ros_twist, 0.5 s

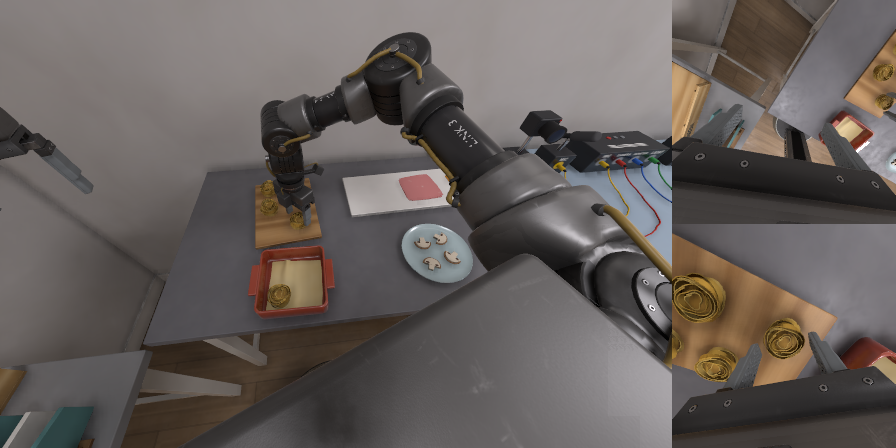R 567 -125 53, 0 0 -100, -91 -42 0, 66. L 552 277 322, 0 0 -100, 0 -100 0, 110. Base. Head -26 52. Camera 118 -33 571, 56 -27 -78, -44 -90 0

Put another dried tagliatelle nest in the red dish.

right_twist: {linear: {x: 0.000, y: 0.001, z: -0.030}, angular: {x: 0.00, y: 0.00, z: 0.00}}
right_gripper: {position: 0.063}
left_twist: {linear: {x: 0.000, y: 0.000, z: 0.000}, angular: {x: 0.00, y: 0.00, z: 0.00}}
left_gripper: {position: 0.110}
cmd_vel: {linear: {x: 0.000, y: 0.000}, angular: {z: 0.000}}
head: {pan: 0.00, tilt: 0.00}
